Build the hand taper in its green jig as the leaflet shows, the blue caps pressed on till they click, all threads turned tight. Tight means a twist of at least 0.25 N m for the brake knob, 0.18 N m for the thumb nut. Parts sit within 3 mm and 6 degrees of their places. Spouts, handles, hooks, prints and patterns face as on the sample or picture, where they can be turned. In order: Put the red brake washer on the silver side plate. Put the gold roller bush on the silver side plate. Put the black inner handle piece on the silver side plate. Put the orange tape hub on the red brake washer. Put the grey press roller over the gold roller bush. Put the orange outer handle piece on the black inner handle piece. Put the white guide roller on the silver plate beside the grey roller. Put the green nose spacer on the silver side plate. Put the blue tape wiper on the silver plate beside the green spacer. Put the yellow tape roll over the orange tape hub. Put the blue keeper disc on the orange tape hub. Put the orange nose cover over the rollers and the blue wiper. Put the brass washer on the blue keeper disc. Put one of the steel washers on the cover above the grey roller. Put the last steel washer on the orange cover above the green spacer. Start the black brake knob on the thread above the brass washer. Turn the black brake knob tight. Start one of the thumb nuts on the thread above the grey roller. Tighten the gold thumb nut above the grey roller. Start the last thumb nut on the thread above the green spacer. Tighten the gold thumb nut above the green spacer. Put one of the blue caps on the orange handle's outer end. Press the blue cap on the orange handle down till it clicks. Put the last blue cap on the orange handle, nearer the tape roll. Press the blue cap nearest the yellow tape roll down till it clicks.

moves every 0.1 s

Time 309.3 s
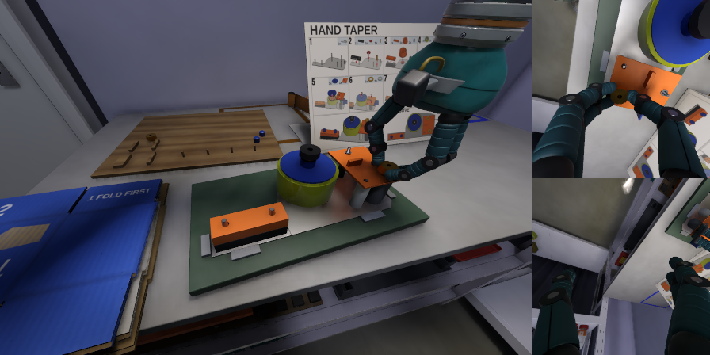C540 R582494255525594523433500574126t500425646i512574647m488574647e619439189 L546539310497600507458492591013t500515645i512486646m488484646e474471313 E528540

L500500499500556501500t500474486i500521491
L500500499500557501500t500473485i500521490m500521491
L499500499500556500500t500470483i500523489m500523490
L499500499500556500500t500468481i500524488m500524489
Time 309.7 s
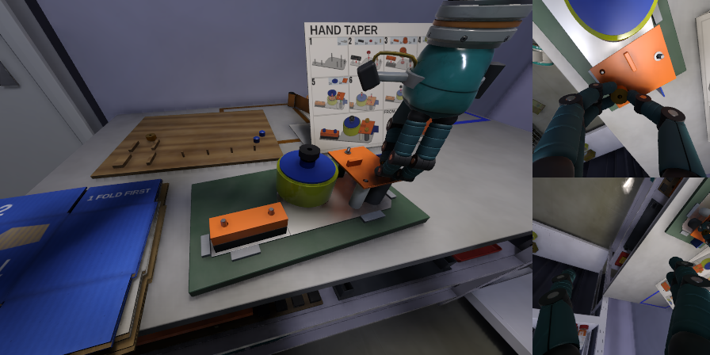C540 R582494255525594523433500574126t500425646i512574647m488574647e619439189 L546539310503600507539492592013t500515645i512486646m488484646e472470315 E528540

L499500499501556501500
L499500499501556501500
L499500499500557501500
L499500499500557500500
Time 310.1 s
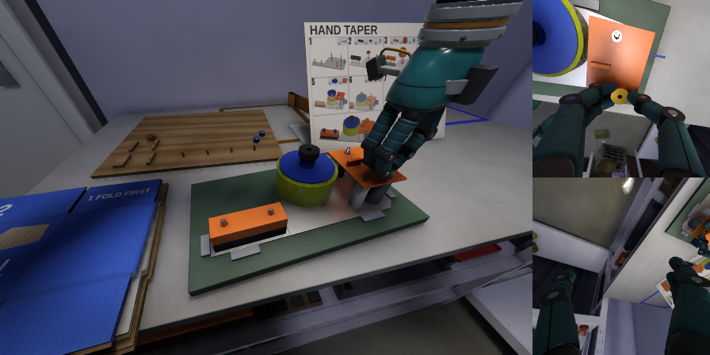C540 R582494255525594523433500574126t500425646i512574647m488574647e619439189 L546539310506600504595493531013t500516645i512486646m488484646e469469316 E528540

L499500499500556500500
L498499499500556500500
L498499499501556501500
L498500500501556501500
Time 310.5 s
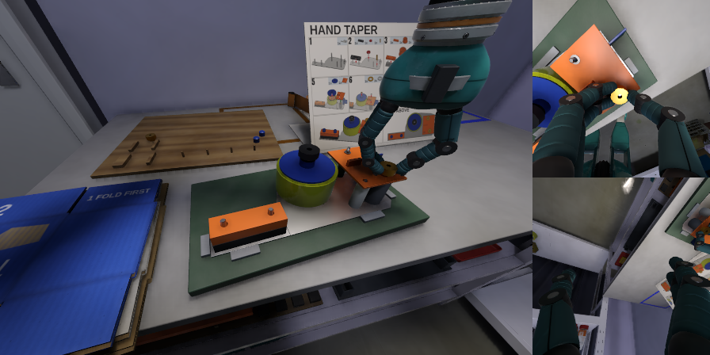C540 R582494255525594523433500574126t500425646i512574647m488574647e619439189 L546539310507600499587494451013t500515645i512486646m488484646e469469316 E528540

L498500500500556500500
L498499500500556500500
L499500500500556501500
L499500500500553501500
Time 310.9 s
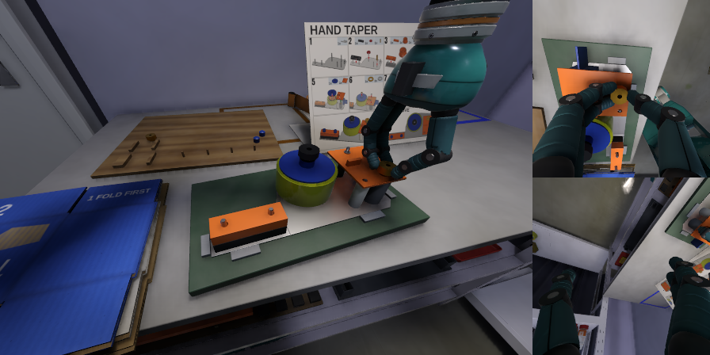C540 R582494255525594523433500574126t500425646i512574647m488574647e619439189 L546539310503600495532494405013t500515645i512486646m488484646e470470315 E528540

L499499500500544500500
L499499500500532500500
L499499500500518500500
hold
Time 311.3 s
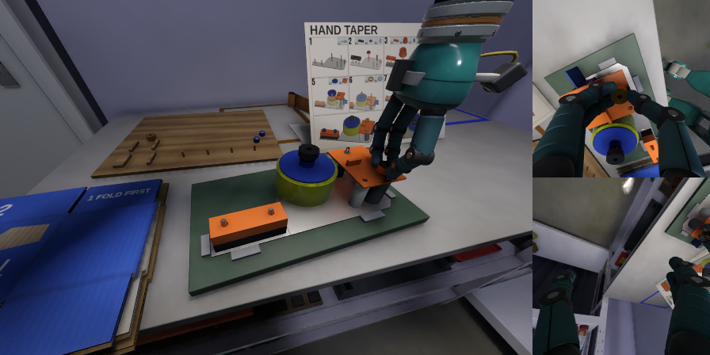C540 R582494255525594523433500574126t500425646i512574647m488574647e619439189 L546539310500600494483495402013t500515645i512486646m488484646e472470314 E528540

hold
L499499501500511500500
L500499501500522500500
L500500500500527500500
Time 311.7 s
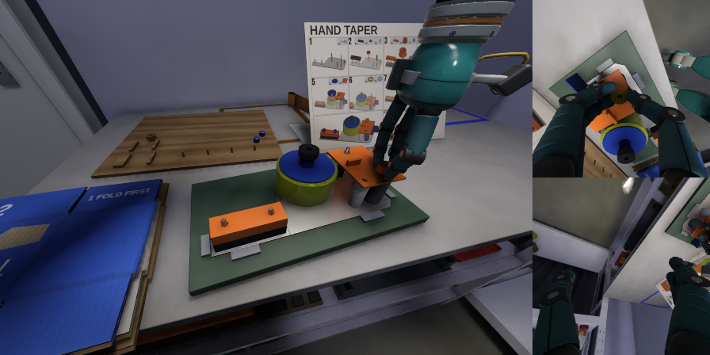C540 R582494255525594523433500574126t500425646i512574647m488574647e619439189 L546539310499600495463495407013t500515645i512486646m488484646e472470314 E528540

L500499500500526500500
L500499501500517500500
hold
hold
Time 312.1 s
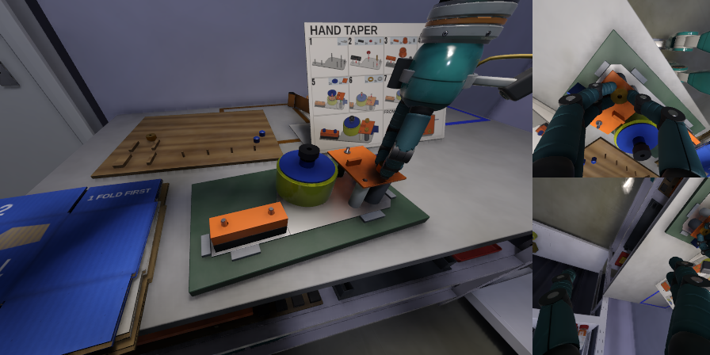C540 R582494255525594523433500574126t500425646i512574647m488574647e619439189 L546539310498600495446495416013t500515645i512486646m488484646e473470314 E528540

L500499500500507500500
L500499500500515500500
L500499500500518500500
L500499500500517500500
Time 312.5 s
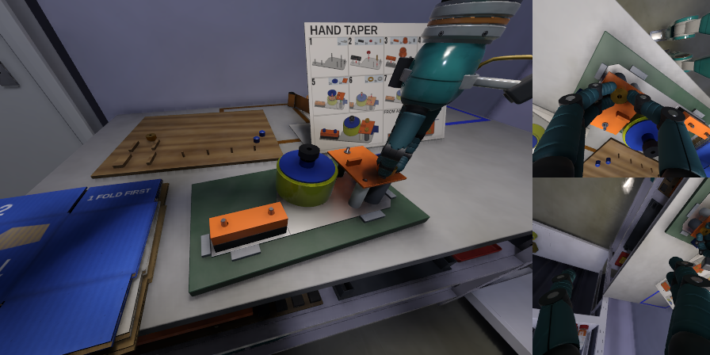C540 R582494255525594523433500574126t500425646i512574647m488574647e619439189 L546539310497600496433495426013t500515645i512486646m488484646e474469314 E528540

L500499500500511500500
L500499500500505500500
hold
hold
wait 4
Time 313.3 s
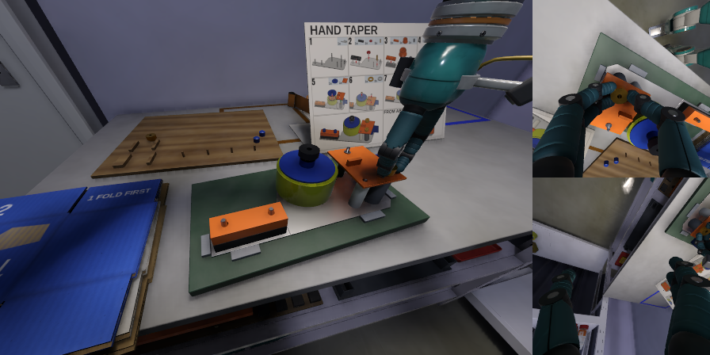C540 R582494255525594523433500574126t500425646i512574647m488574647e619439189 L546539310496600496426495432013t500515645i512486646m488484646e474469313 E528540

L500499500500508500500
L500499501500515500500
L500499501500519500500
L500499500500518501500t500469482i500526487
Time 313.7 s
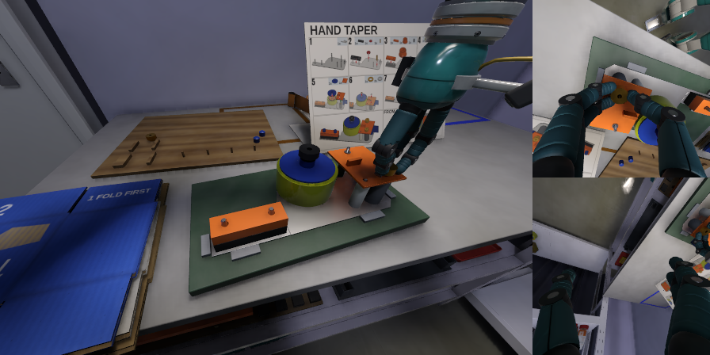C540 R582494255525594523433500574126t500425646i512574647m488574647e619439189 L546539310495600497414495448013t500515645i512485646m488484646e474469313 E528540

L500499500500512501500
hold
hold
L500499500500507500500
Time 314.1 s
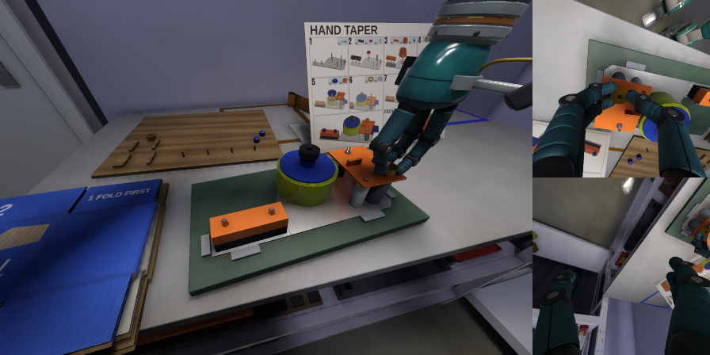C540 R582494255525594523433500574126t500425646i512574647m488574647e619439189 L546539310495600498411494455013t500515645i512486646m488484646e475469313 E528540

L500499500500514500500
L500499500500518500500
L500499500500518500500
L500499500500511500500
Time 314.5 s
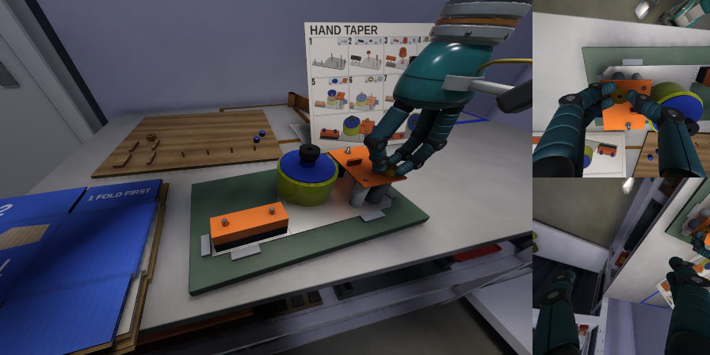C540 R582494255525594523433500574126t500425646i512574647m488574647e619439189 L546539310494600499403494478013t500515645i512486646m488484646e475469313 E528540

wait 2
Lt500476487i500520491m500518492
Lt500491497i500507498m500506498
Lt500501500i500499500m500499500
L500499500499497500500t500502500i500498500m500498500
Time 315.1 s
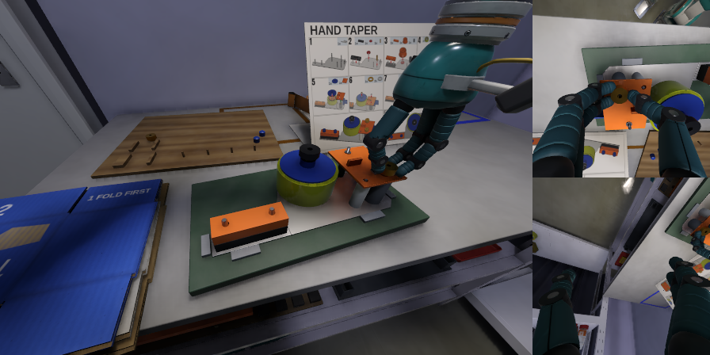C540 R582494255525594523433500574126t500425646i512574647m488574647e619439189 L546539310495600499403494478017t500517645i512484647m488482646e475469313 E528540

L500498500499489500500t500503500i500497500m500497500
L499498500500479500500t500503500i500497500m500497500
L500498500500464500500
L500498499500452500500m500499500
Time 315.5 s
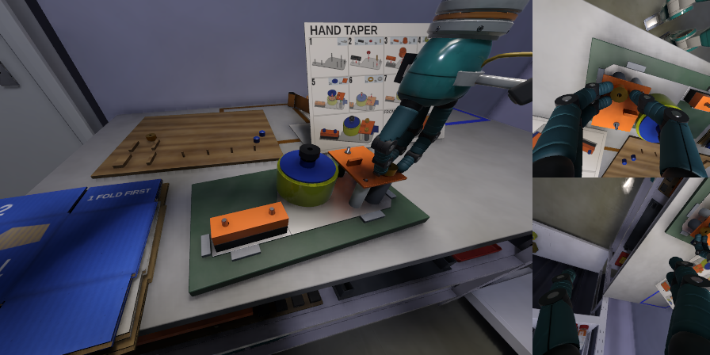C540 R582494255525594523433500574126t500425646i512574647m488574647e619439189 L546539310496600497420495441023t500521645i512481647m488479646e475469313 E528540

L500499500500446500500i500499499
L500499500500443500500
L499500499499442499500i500498500
L499500499499442499500t500501500
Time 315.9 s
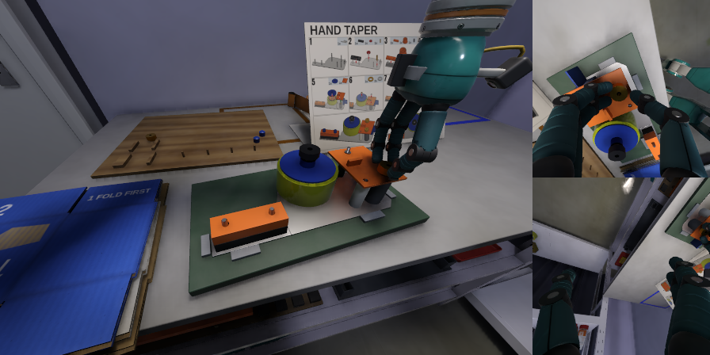C540 R582494255525594523433500574126t500425646i512574647m488574647e619439189 L546538310500600495480495402024t500521645i512480646m488479646e472469315 E528540

L500500500500442500500
L500500500500443500500t500501500
L500500500500443500500t500501500m500499500
L500500499499442500500
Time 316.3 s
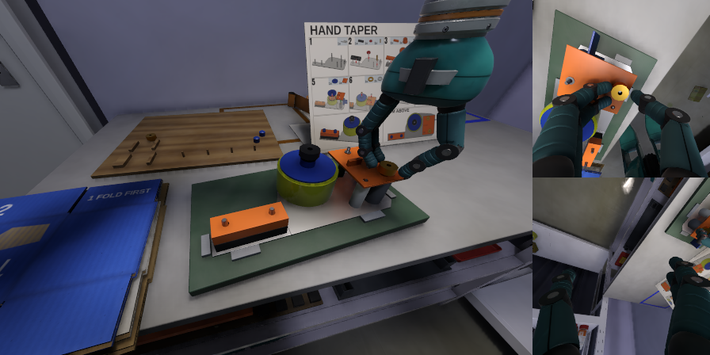C540 R582494255525594523433500574126t500425646i512574647m488574647e619439189 L546538309505600497569494428026t500522645i512479646m488479646e469469316 E528540

L500500499500443499500
L500501500500445499500
L500502500500454500500e501497500
L500502500499467500500
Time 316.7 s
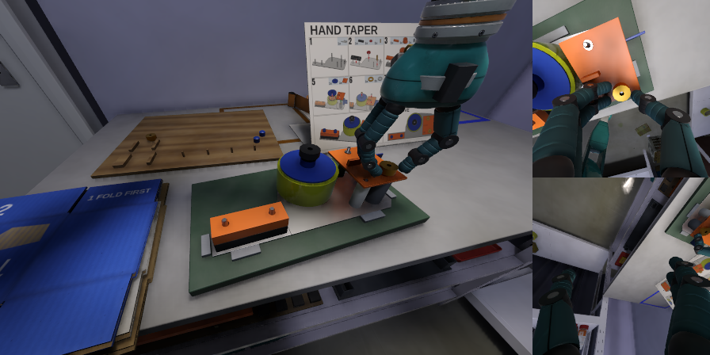C540 R582494255525594523433500574126t500425646i512574647m488574647e619439189 L546539310507600502599493487026t500522645i512479646m488478646e468468316 E528540

L501500500500482500500
hold
L500500500500499500500
hold
hold
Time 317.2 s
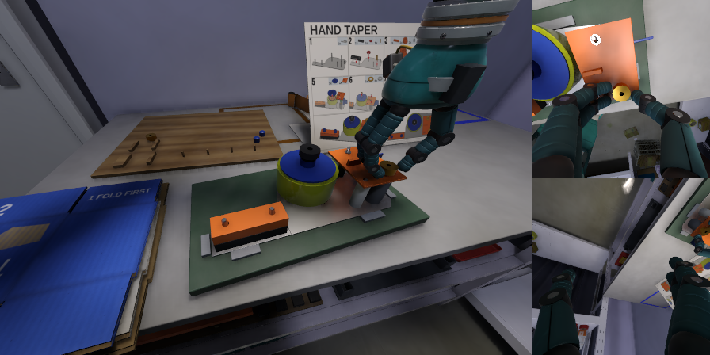C540 R582494255525594523433500574126t500425646i512574647m488574647e619439189 L546539310507600502600493503026t500522645i512479646m488478646e469468316 E528540

L501500501
L502500502
L502500502
hold
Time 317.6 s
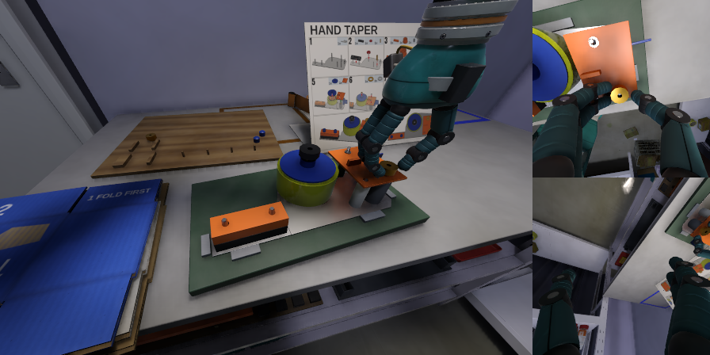C540 R582494255525594523433500574126t500425646i512574647m488574647e619439189 L547539310507600502600493503026t500522645i512479646m488478646e469468316 E528540

L500500500
hold
hold
hold
L500501500
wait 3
Lt500495500i500504500m500505500
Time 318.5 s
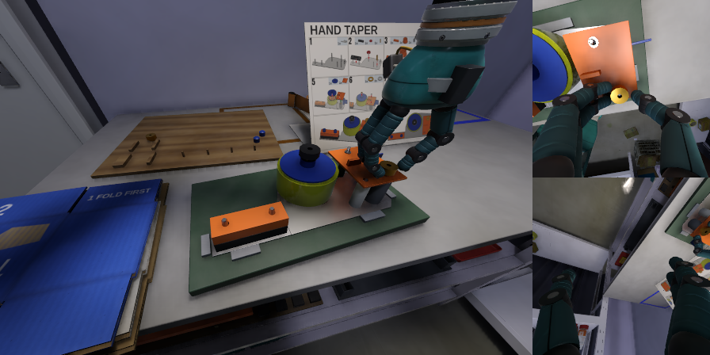C540 R582494255525594523433500574126t500425646i512574647m488574647e619439189 L547539310507600502600493503026t500522645i512479646m488478646e469468316 E528540

hold
Lt500495500i500505500m500505500
Lt500499500i500505500m500502500
Lt500494498i500504499m500504499
Lt500481492i500513495m500514495
Lt500470484i500522490m500523490
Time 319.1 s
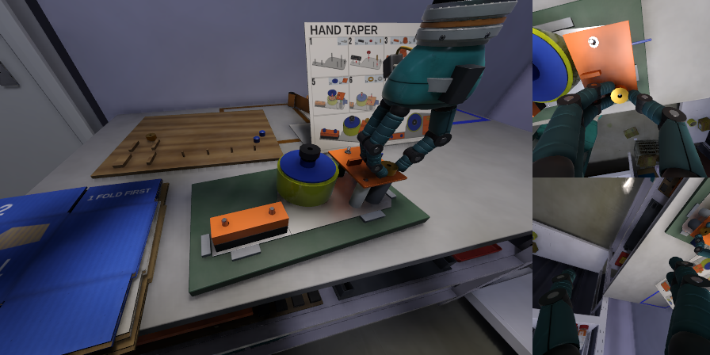C540 R582494255525594523433500574126t500425646i512574647m488574647e619439189 L547539310507600502600493503016t500517645i512484646m488483646e469468316 E528540

Lt500468481i500525488m500526488
Lt500468481i500525488m500527487
hold
L499500500500506500500
L499500500500516500500
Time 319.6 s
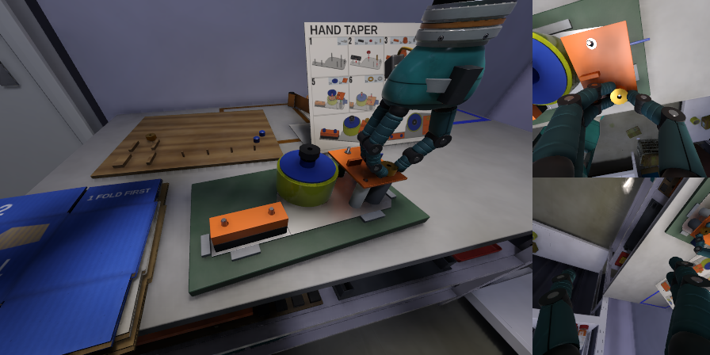C540 R582494255525594523433500574126t500425646i512574647m488574647e619439189 L547539310507600502600493497014t500516645i512485646m488484646e469468316 E528540

L499500500500524500500
L499499500500527500500
L500499501500521500500m500524489
L500499501500510499500
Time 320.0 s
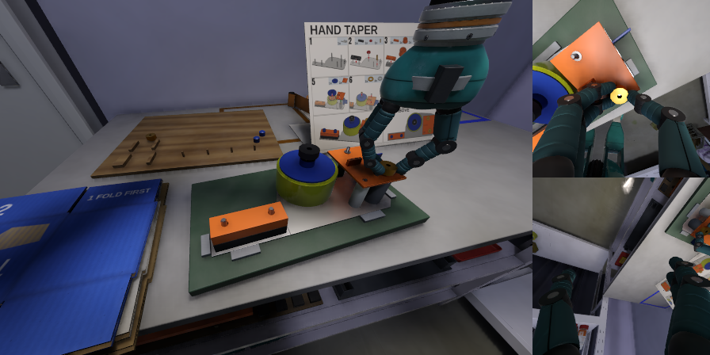C540 R582494255525594523433500574126t500425646i512574647m488574647e619439189 L547539310506600500594494467013t500516645i512484646m488485646e469469316 E528540

L500499501500503499500
hold
hold
L500499501500508500500
L500499501501515500500
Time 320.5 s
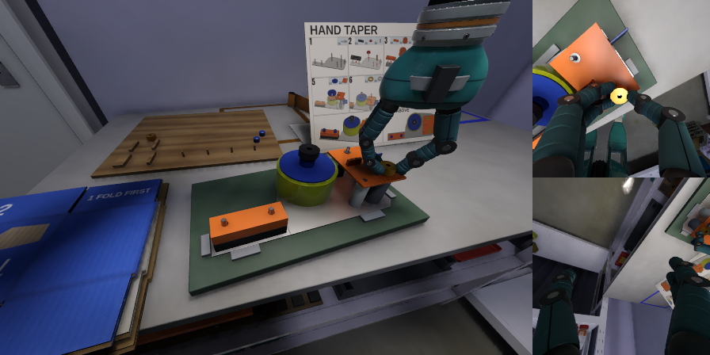C540 R582494255525594523433500574126t500425646i512574647m488574647e619439189 L547539310507600499592494461013t500516645i512484646m488485646e469469316 E528540

L500499501501517500500
L500499501500517500500
L500499501500511500500
L500499501500505499500
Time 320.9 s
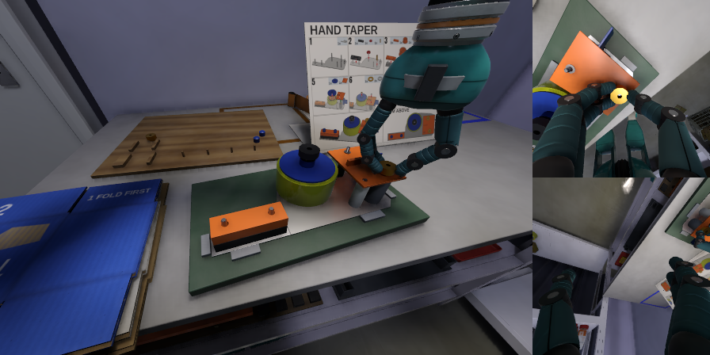C540 R582494255525594523433500574126t500425646i512574647m488574647e619439189 L547539310506600498582494442013t500516645i512484646m488485646e469469316 E528540

hold
hold
L500499501500507500500
L500499501500514500500
